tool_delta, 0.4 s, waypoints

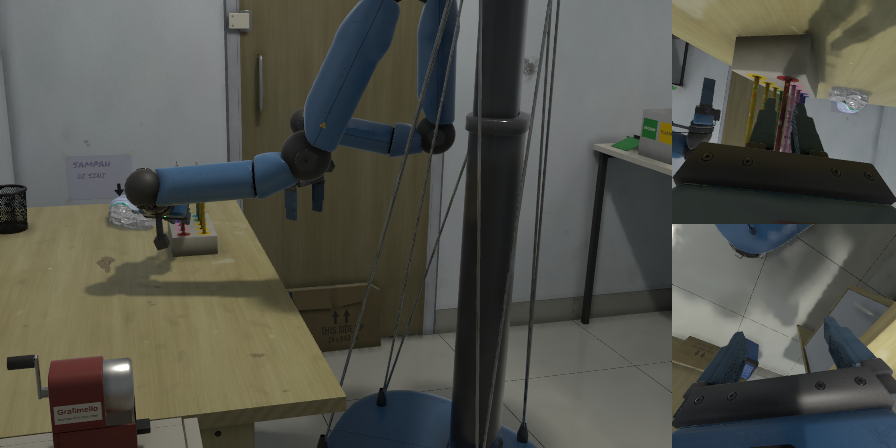R -71 535 1923, 0 100 0, -60 0 -80, 94. L -338 484 1672, 12 50 86, -99 0 14, 22. Base. Camera 576, 0 28 96, 100 -1 0

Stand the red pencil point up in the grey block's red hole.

R500500500 L498501416500499499533 B500500500
